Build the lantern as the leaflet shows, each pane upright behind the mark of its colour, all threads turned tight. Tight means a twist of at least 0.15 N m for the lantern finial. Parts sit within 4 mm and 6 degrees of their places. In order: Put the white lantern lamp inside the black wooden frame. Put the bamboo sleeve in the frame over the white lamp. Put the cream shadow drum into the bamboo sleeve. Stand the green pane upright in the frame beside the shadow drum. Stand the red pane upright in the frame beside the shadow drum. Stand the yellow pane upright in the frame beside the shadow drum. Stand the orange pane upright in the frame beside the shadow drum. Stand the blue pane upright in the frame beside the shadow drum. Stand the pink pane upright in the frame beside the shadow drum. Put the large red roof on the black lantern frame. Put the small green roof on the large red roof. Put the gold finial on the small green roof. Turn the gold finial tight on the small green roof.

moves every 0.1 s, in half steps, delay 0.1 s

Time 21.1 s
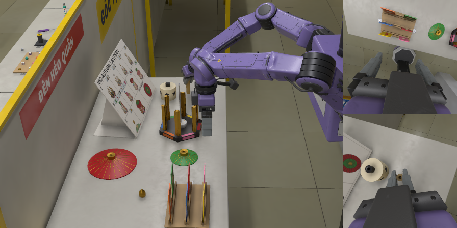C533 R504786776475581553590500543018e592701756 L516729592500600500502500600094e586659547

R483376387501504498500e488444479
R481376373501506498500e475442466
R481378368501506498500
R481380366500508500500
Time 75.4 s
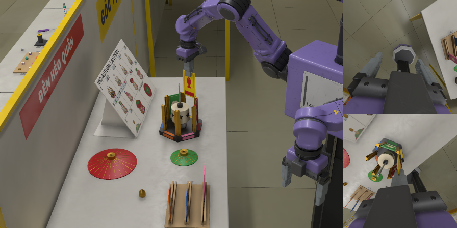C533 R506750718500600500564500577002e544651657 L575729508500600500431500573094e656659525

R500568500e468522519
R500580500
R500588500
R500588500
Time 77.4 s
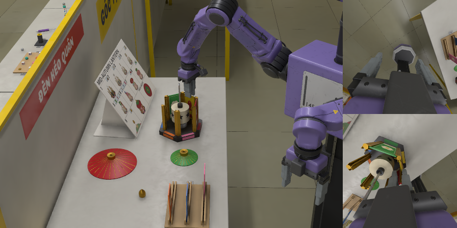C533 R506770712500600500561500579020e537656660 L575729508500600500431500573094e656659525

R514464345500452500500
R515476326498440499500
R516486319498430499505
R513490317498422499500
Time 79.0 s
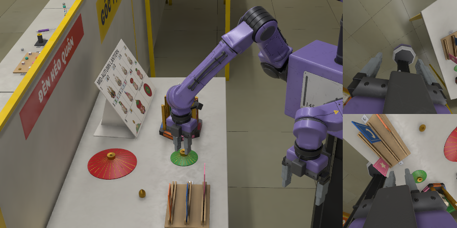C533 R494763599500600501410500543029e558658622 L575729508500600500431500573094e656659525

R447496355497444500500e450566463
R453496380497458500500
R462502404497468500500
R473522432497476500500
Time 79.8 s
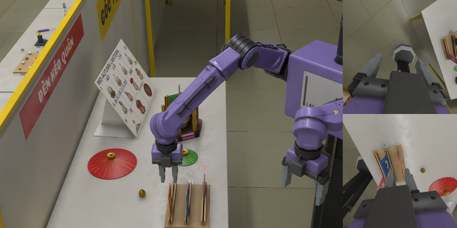C533 R484769572500600501400500509029e546674614 L575729508500600500431500573094e656659525

hold
R500504500
hold
hold
R500524500
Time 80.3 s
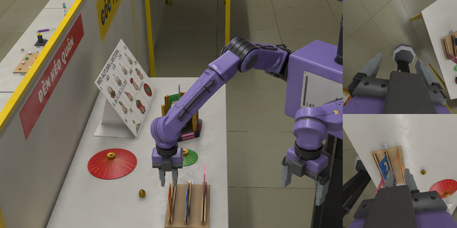C533 R484771572500600500400500509029e546676613 L575729508500600500431500573094e656659525

R500548500
R500560500
R499554502
R499534502500498500500
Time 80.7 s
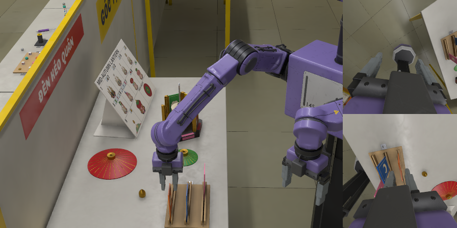C533 R484778572500600500400500509029e544681612 L575729508500600500431500573094e656659525

hold
hold
hold
R500500500500500500471
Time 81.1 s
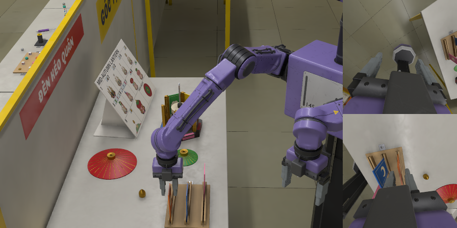C533 R484781572500600500400500508029e543682612 L575729508500600500431500573094e656659525

hold
hold
hold
hold
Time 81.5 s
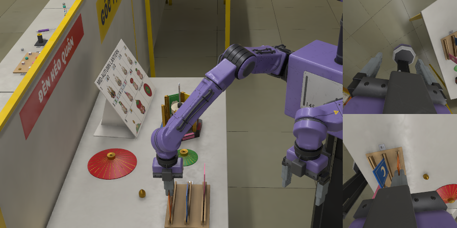C533 R484781572500600500400500508002e543682612 L575729508500600500431500573094e656659525

hold
R500480500
R500460503
R499438514
R499430534500496500500e520446520
R499426572500490500500
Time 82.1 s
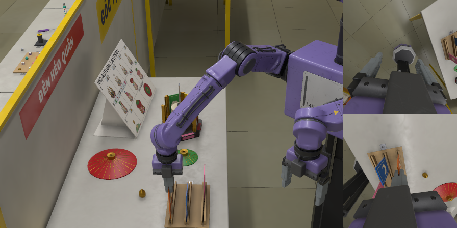C533 R484775573500600500400500508002e545676614 L575729508500600500431500573094e656659525

R501426608500482500500
R501430638500474500500
R503436655501466498500
R503442665501462498500
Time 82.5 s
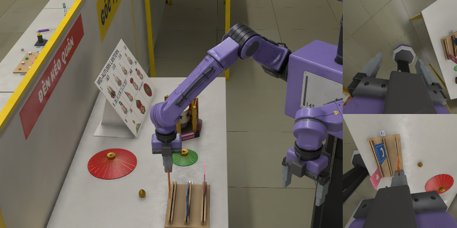C533 R484763590499600499400499498002e548662624 L575729508500600500431500573094e656659525

R502446667501458498500e514430598
R503450670501454498500
R503452670501452498500
R503454670501452498500
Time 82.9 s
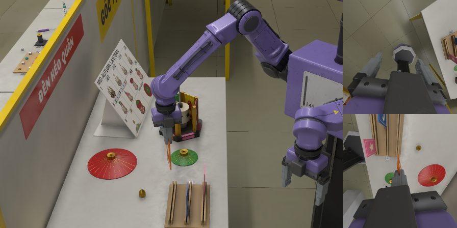C533 R484754617500600499403500474002e550651641 L575729508500600500431500573094e656659525

R503456672503452500500
R503458672502452501500e523470610
R503460672502452501500e526476585
R503462672501454498500e526484552
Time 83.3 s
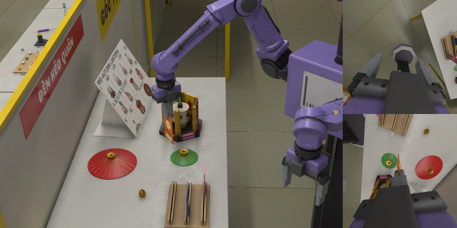C533 R484747645500600499414499450002e554645660 L575729508500600500431500573094e656659525

R501464671501458498500e519490524
R502470667503462500500e507496510
R501476658502468501500e496502505
R500488643502474501500e484508501
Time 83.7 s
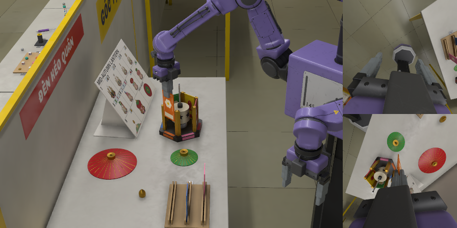C533 R484741672500600499428500431002e556644664 L575729508500600500431500573094e656659525

R500500620502480501500e476512499
R498514586e473514502
R499526554
R500530527
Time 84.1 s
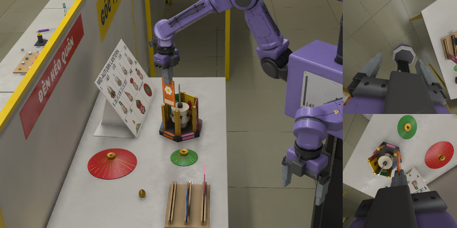C533 R484742690500600499436499424002e552646664 L575729508500600500431500573094e656659525

R500526510
R500516503
R500508500
hold
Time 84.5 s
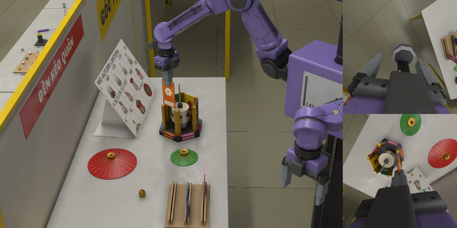C533 R484746693500600500436500423002e550647665 L575729508500600500431500573094e656659525

hold
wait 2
R501502498
R501504498
R501506498
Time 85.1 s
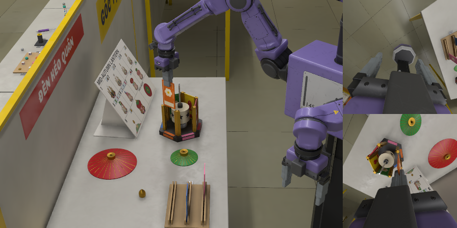C533 R484746693500600500436500423002e550647665 L575729508500600500431500573094e656659525

R500508500
R500510500
R500512500
R500512500
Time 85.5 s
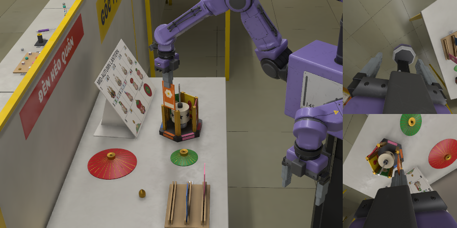C533 R484748692500600500436500423002e550647666 L575729508500600500431500573094e656659525

R500510500
R500508500
hold
hold
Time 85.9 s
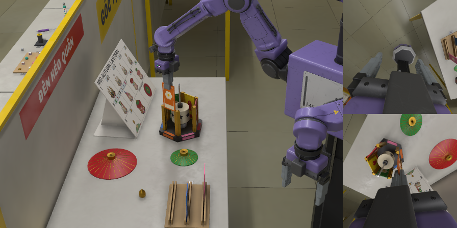C533 R484749693500600500436500423002e549648666 L575729508500600500431500573094e656659525

hold
R500520500
R500542500
R500566500
R500580500e460528507
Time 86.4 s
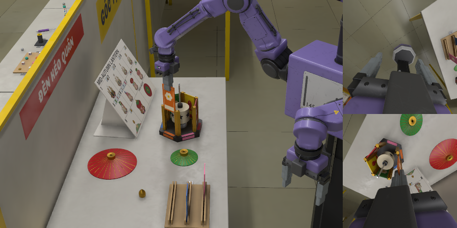C533 R484753692500600500436500423002e546649667 L575729508500600500431500573094e656659525

R500586500e454532508
R502588501
R503582500
R503574500
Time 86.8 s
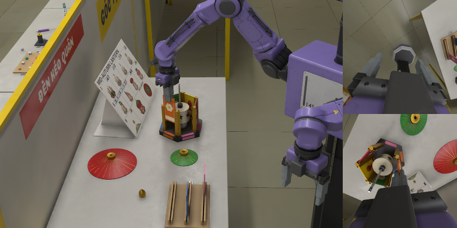C533 R484765693500600500436500423002e540653668 L575729508500600500431500573094e656659525

R500558500
R500542500
R500524500
R500510500500500500513
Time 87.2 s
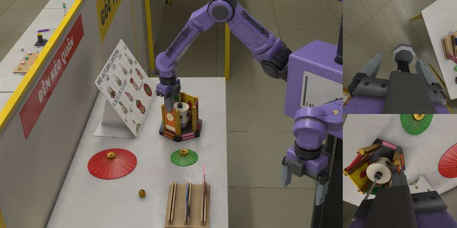C533 R484777693500600500436500423002e535659671 L575729508500600500431500573094e656659525

hold
hold
hold
hold
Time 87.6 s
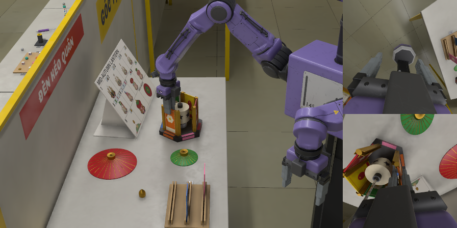C533 R484777693500600500436500423015e534659671 L575729508500600500431500573094e656659525

hold
R501480496
R504460485500500500504
R506446452500506500500
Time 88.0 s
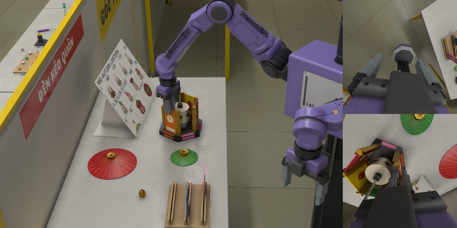C533 R484775692500600500436500423019e536657670 L575729508500600500431500573094e656659525

R511446416500512500500e536466432
R513454372500522500500e539470404
R518464343500530500506e544478388
R521476323501538498500
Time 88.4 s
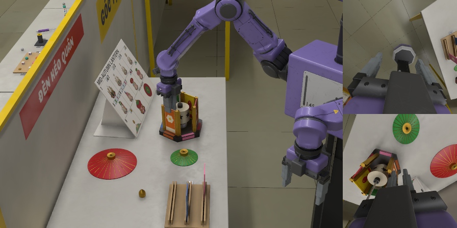C533 R486767675499600500428500430025e542652657 L575729508500600500431500573094e656659525

R521482318500542497500
R523486317498546499500
R521490316498550499504e552512391
R522492314498552499500e553520392
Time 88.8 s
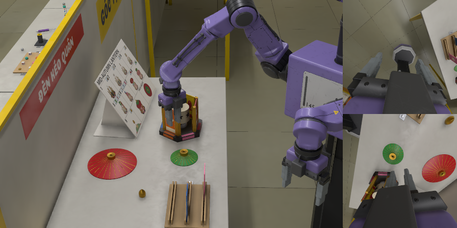C533 R489764645500600501413500450029e551652638 L575729508500600500431500573094e656659525

R521494313498552499500e553530397
R522498311498552499500e543528420
R523500312498550499500e525522446
R522504314497548500500e506520469
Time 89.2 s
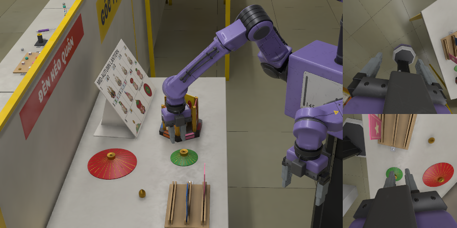C533 R493764615500600501403500477029e558657623 L575729507500600500431500573094e656659525

R520506317497544500500e492524474
R518510326497540500500e482532474
R516514339497534500500e475538474
R513520362497526500500e477544470
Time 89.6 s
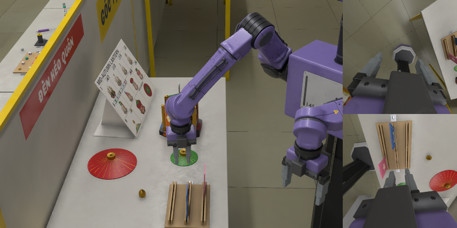C533 R497765587500600501400500500029e557661618 L575729508500600500431500573094e656659525

R510524390497518500500e476544472
R505528426e478538479
R502528457e478526489
R500520480499502502500e485516496
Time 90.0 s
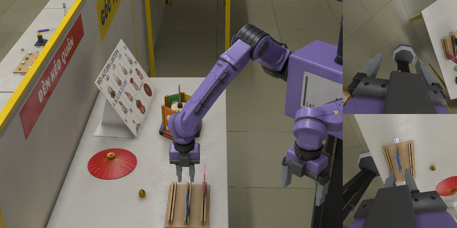C533 R498770572500600500400500508029e553668614 L575729508500600500431500573094e656659525

hold
hold
hold
R500500500
hold
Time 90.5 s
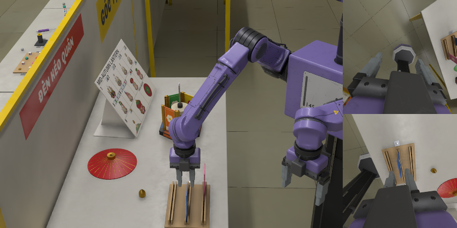C533 R498771571500600500400500508029e552669614 L575729508500600500431500573094e656659525

R500514500
R500538500
R501554498
R501556498
